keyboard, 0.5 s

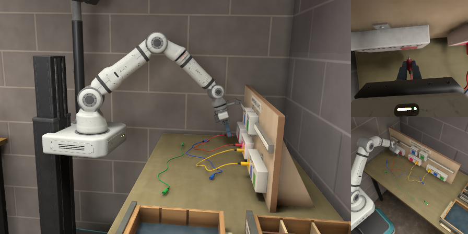R 280 407 1541, 34 94 -3, -10 0 -100, 12. Base. Camera 476, 0 21 98, 100 -2 0

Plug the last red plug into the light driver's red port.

> d19 s4 x12
